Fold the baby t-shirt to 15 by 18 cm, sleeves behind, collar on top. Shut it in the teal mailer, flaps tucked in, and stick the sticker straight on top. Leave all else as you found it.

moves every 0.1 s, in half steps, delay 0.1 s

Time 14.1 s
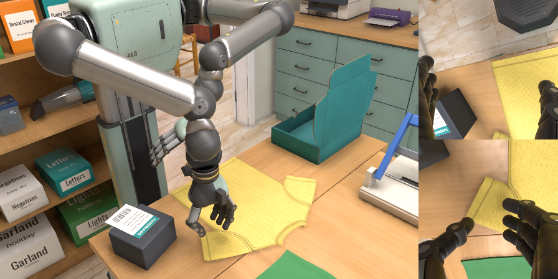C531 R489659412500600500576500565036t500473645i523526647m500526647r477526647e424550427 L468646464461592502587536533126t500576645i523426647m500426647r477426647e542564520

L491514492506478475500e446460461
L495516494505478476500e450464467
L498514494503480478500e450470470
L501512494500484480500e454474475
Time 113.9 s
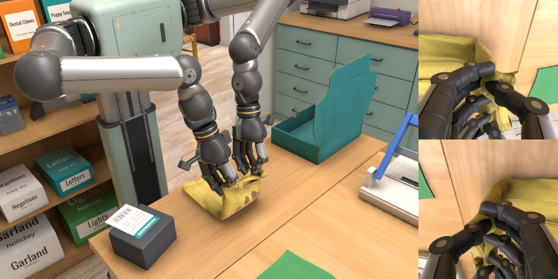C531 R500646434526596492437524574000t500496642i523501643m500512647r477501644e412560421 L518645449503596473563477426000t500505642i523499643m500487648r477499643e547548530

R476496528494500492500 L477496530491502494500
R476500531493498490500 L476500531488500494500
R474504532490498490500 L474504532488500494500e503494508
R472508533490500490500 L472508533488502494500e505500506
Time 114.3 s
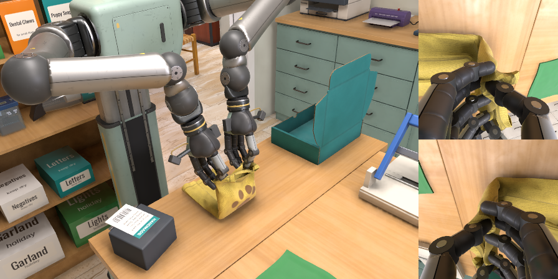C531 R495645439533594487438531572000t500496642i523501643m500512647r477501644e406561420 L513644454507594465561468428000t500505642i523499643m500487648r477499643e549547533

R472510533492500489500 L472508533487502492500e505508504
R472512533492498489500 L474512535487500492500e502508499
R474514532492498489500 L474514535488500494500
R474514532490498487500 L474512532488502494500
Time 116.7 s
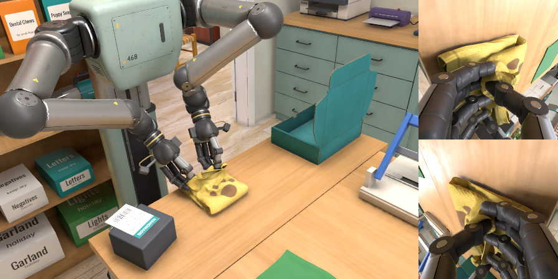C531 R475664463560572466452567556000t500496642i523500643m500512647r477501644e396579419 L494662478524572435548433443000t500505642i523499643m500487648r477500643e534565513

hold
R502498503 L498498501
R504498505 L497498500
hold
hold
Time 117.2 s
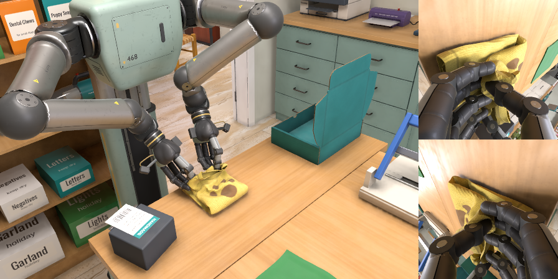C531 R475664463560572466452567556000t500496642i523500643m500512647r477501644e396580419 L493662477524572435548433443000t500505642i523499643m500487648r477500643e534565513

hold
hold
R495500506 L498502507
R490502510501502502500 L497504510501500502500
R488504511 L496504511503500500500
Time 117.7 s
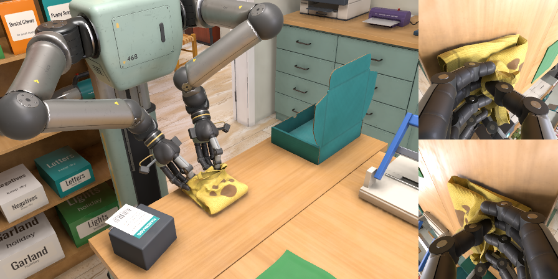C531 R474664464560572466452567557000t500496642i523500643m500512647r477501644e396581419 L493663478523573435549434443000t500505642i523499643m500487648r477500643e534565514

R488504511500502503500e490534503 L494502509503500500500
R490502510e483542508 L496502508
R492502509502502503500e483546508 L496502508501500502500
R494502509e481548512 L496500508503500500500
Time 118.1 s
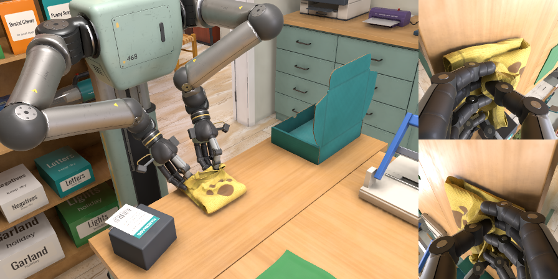C531 R472665465559573466451566557000t500496642i523500643m500512647r477501644e394587420 L493664479523574436549435442000t500505642i523499643m500487648r477500643e534566513

R496500511502500503500e482556516 L498498507503498500500r500501500
R498500514504498505500t500505498i500502501m500490497r500502501e490580527 L498500507505498504500t500494497i500498501m500511496r500498501
R496498508508500507500t500498501i500506502m500494498r500506502e499588538 L498498507509500506500t500501500i500494502m500507498r500494502
R499496506509502508500t500490503i500512503m500500499r500511503e532522509 L498496507510500507500t500509502i500489503m500501499r500488503
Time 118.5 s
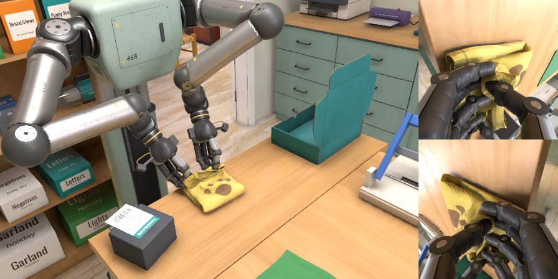C531 R471665467557576469449562559000t500496642i523501644m500512648r477501644e390601424 L492664480522576439550438440001t500505642i523498644m500487648r477499644e535565514

R500494503507502510500t500491503i500508503m500498499r500507502e566428475 L496496505510500507500t500507503i500493503m500503499r500492503
R496496495506502511500t500491502i500506502m500500499r500506501e560400470 L499496506510498507500t500509503i500493502m500500499r500493502
R495498496507502512500t500495501 L499496506510498507500t500507502i500497501m500500499
R494496502508502511500t500496500i500504500m500503500r500504500e517462490 L495494504510500507500t500505500i500496500m500497499r500496500
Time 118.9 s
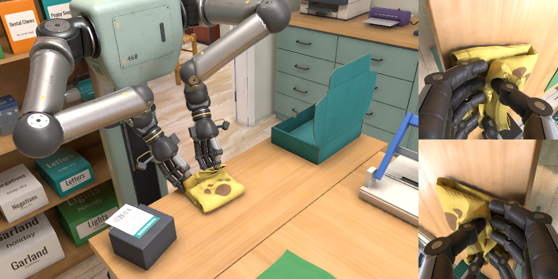C531 R470665467551582473446555564006t500487645i523511647m500511647r477510646e400594422 L492664481518582446554446436008t500513645i523489647m500488647r477489647e540563519

R495494504510502510500i500503500e510464493 L495494504510500507500m500498500
R498492504510502510500t500498500i500503500m500503500r500503500 L496494505512500509500i500497500m500497501r500497500
R499494506510500510500t500498500e501472494 L498496504512500509500i500498500r500498500
R501494504510500510500t500497500i500503500m500503500r500504500e501466494 L500496503512498509500t500502500i500496500m500496500r500496500
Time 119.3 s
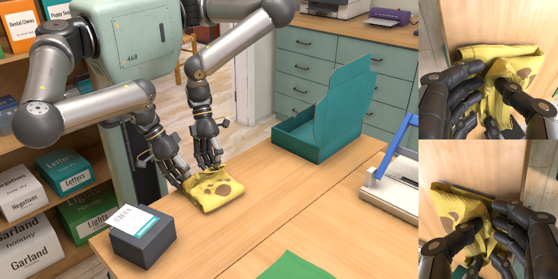C531 R470664467544587479443545568012t500484645i523514647m500514647r477514646e403587421 L491663481513587453557455432014t500517645i523486647m500486647r477485647e544561523

R500494503510500510500t500497500r500503500 L500494503510498507500t500503500r500497500
R500492503509500508500t500497500i500503500m500503500r500503500e500472497 L498494501510500507500i500497500r500497500
R500492500506500508500e506466495 L498492501510500507500t500502500
R500492500507500510500t500497500i500503500m500503500r500503500e505468496 L501490502509500506500t500503500i500497500m500497500r500497500
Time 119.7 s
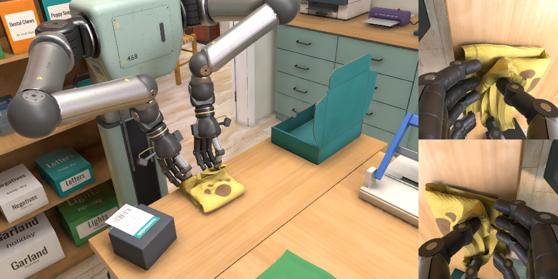C531 R470663468538591485440537571018t500481645i523517647m500517647r477517646e403580420 L491662481508592461560464429019t500519645i523482647m500482647r477482647e547559526

R503490500509502508500r500502500e502474499 L503490500509500506500i500498500m500498500r500498500
R502488499508502507500t500497500i500503500m500503500r500503500e499474498 L503490500508500507500t500503500i500497500m500497500r500497500
R503486498506500508500e502480499 L502488499508500507500i500499500m500499500r500499500
R503486498506500508500t500497500i500503500m500503500r500503500 L502486499509498506500t500503500i500497500m500497500r500497500
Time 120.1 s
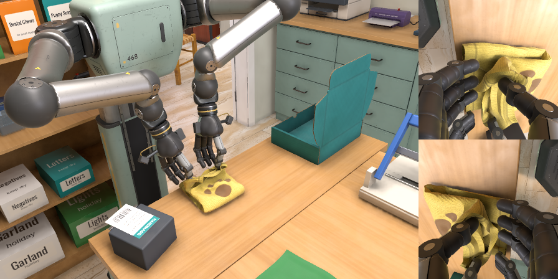C531 R470662467532594490438529573024t500479645i523520647m500520647r477520647e404573419 L492660481504594467562472426025t500522645i523480647m500480647r477479647e549557529

R503484498508500507500t500498500i500501500m500501500r500501500 L504484499508498504500t500501500i500499500m500499500r500499500
R504482495509500508500t500497500i500503500m500503500r500503500 L504484499508500504500t500503500i500497500m500497500r500497500
R505482494507500510500t500499500i500501500m500501500r500501500e504474499 L503482498509500506500t500501500i500500499m500499500r500500499
R505482494506500508500t500497500i500503500m500503500r500503500e506472501 L503482498509500506500t500503500i500497500m500497500r500497500e504484509
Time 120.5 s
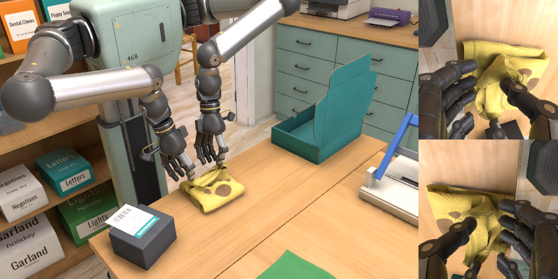C531 R471658466525597495437520575029t500476645i523522647m500522647r477522647e404570419 L492657481500596473563479425029t500524645i523477647m500478647r477477647e550555531

R506482495506500508500t500497500i500503500m500503500r500503500 L506482498509500506500t500503500i500497500m500497500r500497500e499484506
R503486498506500505500m500503500r500503500 L504486499506500505500m500497500
L500494500i500498500
hold
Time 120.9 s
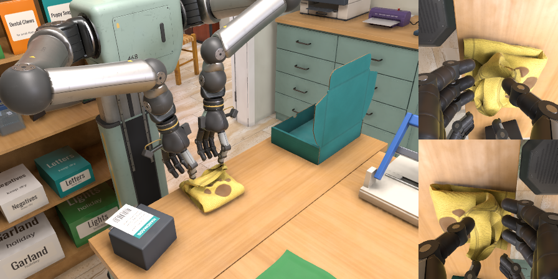C531 R472655465521598500436514575035t500473645i523525647m500525647r477525647e404566419 L494654480496598479564486424035t500527645i523475647m500474647r477475647e550552533

R501498502
L500498503
R500498503
hold
L501498502
hold
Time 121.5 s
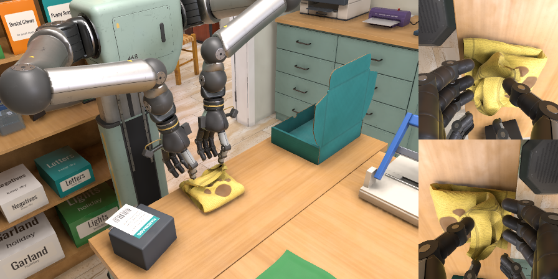C531 R472655465521598500436514575035t500473645i523525647m500526647r477526647e404566419 L493654480496598479564486424036t500527645i523474647m500474647r477474647e550552533

hold
hold
hold
hold
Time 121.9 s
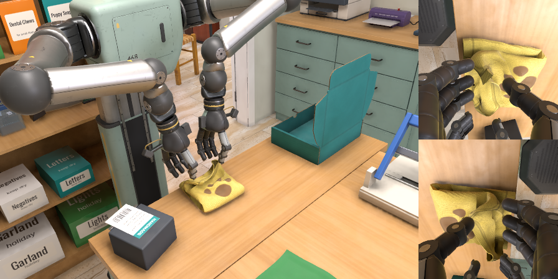C531 R472655465521598500436514575035t500473645i523525647m500526647r477526647e404566419 L494654480496598479564486424036t500527645i523474647m500474647r477474647e550552533

hold
hold
hold
hold
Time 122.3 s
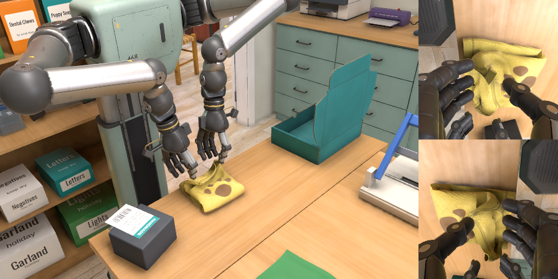C531 R472655465521598500436514575035t500473645i523525647m500526647r477526647e404566419 L494654480496598479564486424036t500527645i523474647m500474647r477474647e550552533

hold
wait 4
R504498499502500503500t500497500i500503500m500503500r500503500 L502498499504500502500t500503500i500498500m500498500r500497500
R511498494505500506500t500499500i500501500m500501500r500501500 L502498496507500502500t500501500i500499500m500499500r500498500
R512498493506500505500t500496500i500504500m500504500r500504500 L501498494508500504500t500504500i500496500m500496500r500495500
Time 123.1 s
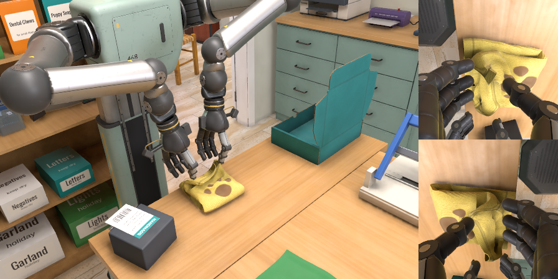C531 R472655464520598500436513576036t500472645i523526647m500526647r477526647e404566419 L494654480496598480564487424036t500528645i523474647m500474647r477474647e550552533

R512498493506500505500t500499500i500501500m500501500r500501500 L501498494506500505500t500501500i500499500m500499500r500499500
R510500493506502505500t500496500i500504500m500504500r500504500 L502498496506500505500t500504500i500496500m500496500r500496500
R509498496506500505500t500499500i500501500m500501500r500501500 L502498499509498506500t500501500i500499500m500499500r500499500
R508498497508500507500t500496500i500504500m500504500r500504500 L502498499509498506500t500504500i500496500m500496500r500496500
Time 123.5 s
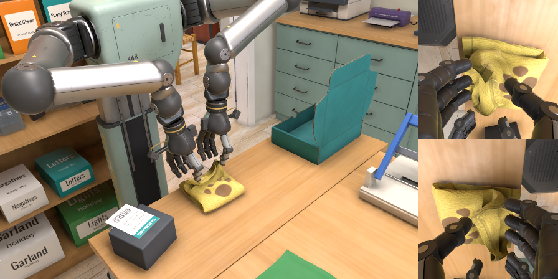C531 R475655462516599505436506576042t500470645i523529647m500529647r477529647e406566419 L494654478492599486564494424042t500530645i523471647m500471647r477471647e550552533

R508500497508500507500t500499500i500501500m500501500r500501500 L500498497506500505500t500501500i500499500m500499500r500499500
R506500498506500505500t500496500i500504500m500504500r500504500e508494501 L500498497506500505500t500504500i500496500m500496500r500496500
R504500499506500505500t500499500i500501500m500501500r500501500e508488501 L499498498508500504500t500501500i500499500m500499500r500499500
R502500499506500505500t500496500i500504500m500504500r500504500e511490504 L498498501508500504500t500505500i500496500m500496500r500496500
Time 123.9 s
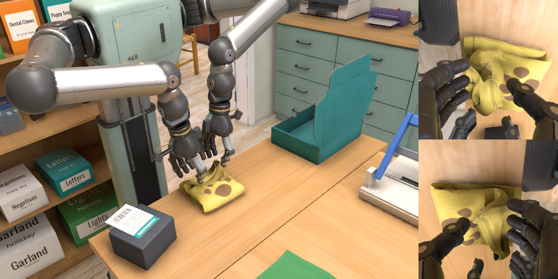C531 R477656461511599511435499576047t500467645i523532647m500532647r477532647e407565420 L495654477488599492565501424047t500533645i523468647m500468647r477468647e550553532

R500500500506500505500t500499500i500501500m500501500r500501500e506498501 L500498500506500505500t500502500i500499500m500499500r500499500
R501502502505500504500t500495500i500504500m500504500r500504500 L498502501505500504500t500505500i500496500m500496500r500496500
R501506502502500503500t500498500i500501500m500501500r500501500 L498504501504500502500t500501500i500499500m500499500r500499500
R500508503502500503500t500495500i500504500m500504500r500504500 L497506502504500502500t500504500i500496500m500496500r500496500
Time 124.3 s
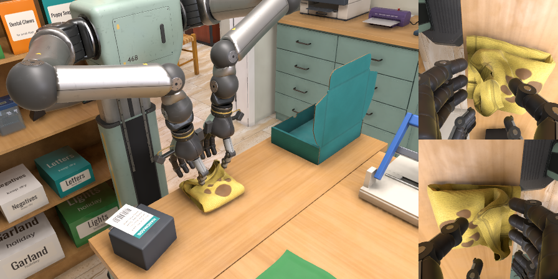C531 R477656461507599516436492576053t500464645i523535647m500535647r477535647e409564420 L494654477485599497565508424054t500537645i523465647m500465647r477465647e549554531

R498512504t500499500i500501500m500501500r500501500 L496510505t500501500i500499500m500499500r500499500
R498514504501500502500t500496500i500504500m500504500r500504500 L496514505501500502500t500505500i500495500m500495500r500496500
R499514506502500503500t500499500i500501500m500501500r500501500 L496514505502500503500t500502500i500499500m500499500r500499500
R498514507504500502500t500495500i500504500m500504500r500504500 L496514505t500505500i500496500m500496500r500496500
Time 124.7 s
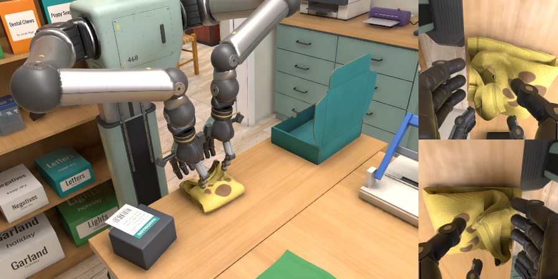C531 R477659461505598517436490576057t500462645i523537647m500537647r477537647e410566420 L494656477484599499564510424058t500539645i523463647m500463647r477463647e549555531

R498512507504500502500t500498500i500501500m500501500r500501500 L496514505502500503500t500501500i500499500m500499500r500499500
R496510505t500495500i500504500m500504500r500504500 L494510505t500504500i500495500m500495500r500496500
R496506505501500502500t500498500i500502500m500501500r500501500 L494506505503500500500t500501500i500498500m500498500r500499500
R495504506501500502500t500496500i500505500m500504500r500504500 L495504506503500500500t500505500i500495500m500495500r500495500
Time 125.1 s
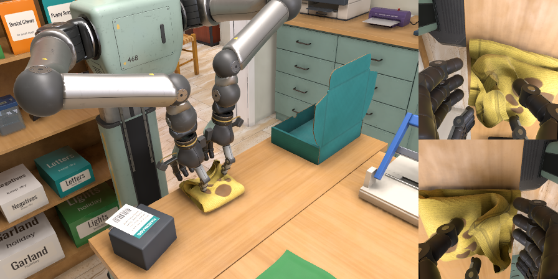C531 R477662462504598519436487576063t500459645i523539647m500540647r477540647e411568420 L493659478481598501564513424064t500542645i523460647m500460647r477460647e549558530

R493502510501500502500t500498500i500502500m500502500r500502500 L494502509501500502500t500502500i500499500m500499500r500498500
R491500512501500502500t500495500i500504500m500505500r500505500 L493502510501500502500t500505500i500496500m500496500r500495500
R490500513501500502500t500498500i500501500m500502500r500502500 L491500512501500502500t500502500i500499500m500499500r500498500
R488500514t500498500i500502500m500502500r500502500 L490500513501500502500t500502500i500498500m500498500
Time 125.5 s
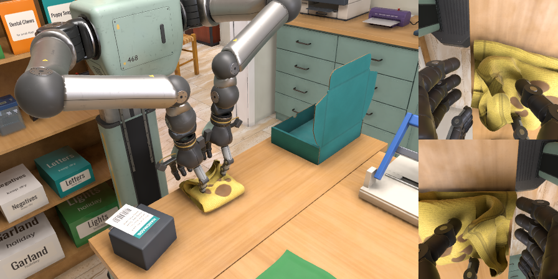C531 R475663464502598521436486576071t500455645i523544647m500544647r477544647e410569420 L492661480480598503564515425072t500545645i523456647m500456647r477456647e549559530

R488500517501500502500t500500499i500500499m500500499r500499500 L490500513501500502500t500499500i500501500m500501500r500501500
R488500517r500499500 L490500513e498496497
R489500516503500500500t500501500i500499500m500499500 L490500513501500502500
R488500514 L491500512t500497500i500501500r500501500
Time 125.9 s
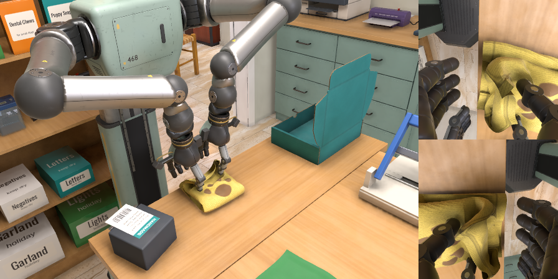C531 R473663467501598521436484575072t500454645i523544646m500544646r477544647e410569420 L490661482480598504564516425072t500546645i523456647m500456647r477456647e549559530

R486502515501500502500t500502500i500498500m500498500r500498500 L492502513t500493500i500503500m500503500r500503500
R490500513t500503500r500499500 L491500512t500498500i500502500
R490500513t500507500i500496500m500496500r500496500 L491500512t500496500i500503500
R490500513t500502500i500497500m500497500r500497500 L493502510t500499500i500501500
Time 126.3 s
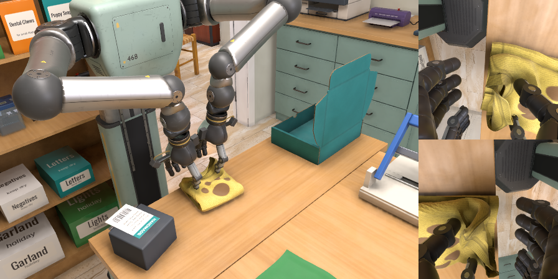C531 R471663470501597523436483575069t500456645i523542646m500543646r477543647e409570420 L488661484479598504564517425066t500542645i523458647m500458647r477458647e549559530

R490502513t500503500r500498500 L493502510t500498500i500504500m500503500r500504500
R491502512t500508499i500495500m500495500r500496500 L493502510t500496500i500502500r500502500
R490502513t500503500i500497500m500497500r500497500 L492502509t500499500i500501500m500501500
R490502513t500502500r500498500 L492504509t500498500i500503500m500503500r500503500
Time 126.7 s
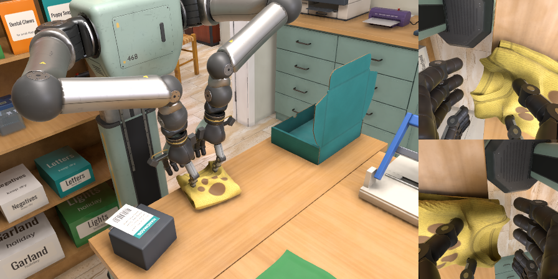C531 R469664472501597523436483575062t500460645i523539647m500539646r477540647e409571420 L486662486479598504564517425062t500540645i523461647m500460647r477460647e549560530

R491502512t500507500i500496500m500496500r500495500 L493504510t500497500i500502500m500502500r500502500
R491502512t500502500i500497500m500497500r500497500 L493502510t500492498i500505499m500505499r500505499
R491502512t500503500i500498500m500498500 L493502510t500497500i500502500m500502500r500502500
R491502512t500508498i500495499m500495499r500495499 L493502510
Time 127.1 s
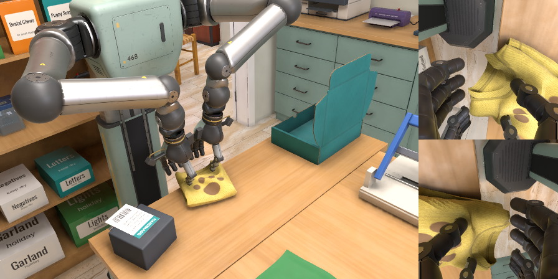C531 R467665474501597523436483575053t500465645i523535647m500535646r477535647e408571420 L485663488479598504564517425056t500537645i523463647m500463647r477463647e549561530

R491502512t500502500i500497500m500497500r500497500 L494502509t500496500i500502500m500502500r500502500
R491502512t500503500r500498500 L493502508t500499500i500501500m500502500r500501500
R491502512t500506500i500497500m500497500r500496500 L492502509t500498500i500505500m500505500r500505500
R491502512t500499500i500500501m500500501r500499500 L493502510t500497500i500502500m500502500r500502500
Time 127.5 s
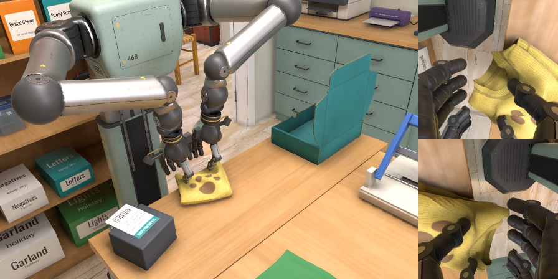C531 R465665476501597523436483575047t500468644i523532646m500532646r477532647e408572420 L484664489479598504564517425050t500533645i523465647m500465647r477465647e549561530

R491502512t500504500i500497500m500498500r500497500 L493502510t500492498i500504499m500504499r500504499
R491502512t500499500i500498500m500498500r500499500 L493502510t500498500i500502500m500503500r500502500
R491502512t500500501m500498500 L494502509t500499500i500501500m500501500r500501500
R491502512t500501500r500499500 L494502509t500495500i500504500m500503500r500504500
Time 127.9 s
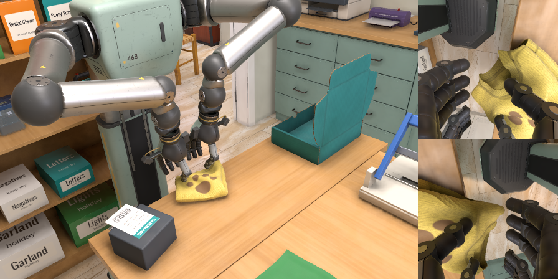C531 R463666478501597523436483575042t500471644i523530647m500530646r477530647e408573420 L482664491479598504564517425042t500529644i523469646m500469646r477468646e549562530

R493502510t500505499i500497499m500498499r500497499 L493502510t500499500i500502500r500503500
R493502510t500501500i500498500m500497500r500497500 L492502509i500501500m500501500r500501500
R491502512t500503500i500498500m500498500r500498500 L492502509t500496500i500503500m500503500r500502500
R491502512t500500501i500500501m500500501r500500501 L493502510t500500501i500501500m500501500r500501500
